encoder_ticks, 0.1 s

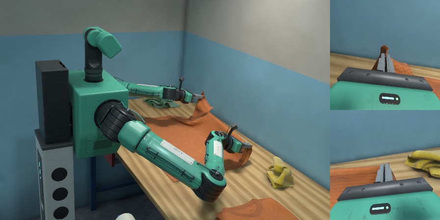R joints 56 45 -70 106 -4 -58 77, 744 -227 889, 96 0 -28, 0 -100 2, 3. L joints 60 48 -67 105 -2 -54 76, 768 258 967, 98 0 -18, 0 -100 0, 3. Torso joints 550. Base. Camera -393 -1460 1696, 44 82 -37, 89 -45 6
2684,2564,1254,3250,2007,1388,2924,3,2736,2598,1290,3242,2027,1437,2912,3,550,0,0,2048

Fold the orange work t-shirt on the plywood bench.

2702,2558,1237,3232,2031,1392,2922,0,2740,2578,1285,3192,2042,1463,2901,1,550,0,0,2048
